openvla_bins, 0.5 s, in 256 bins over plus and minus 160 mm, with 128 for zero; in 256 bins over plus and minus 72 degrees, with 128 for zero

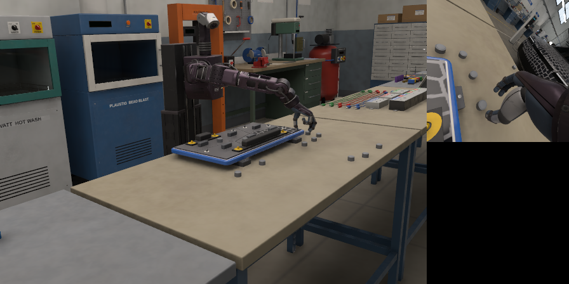R 375 -54 1667, 3 96 27, 100 -2 -3, 39, tips 12 13 104, 20 65 105, 5 65 105, -8 34 55, -18 33 50. Base. Camera 468, -3 -96 -26

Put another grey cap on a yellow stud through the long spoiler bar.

130 129 129 128 128 128 124 128 128 128 128 128 128 128 128 128 128 128 128 128 128 128 128 128 128
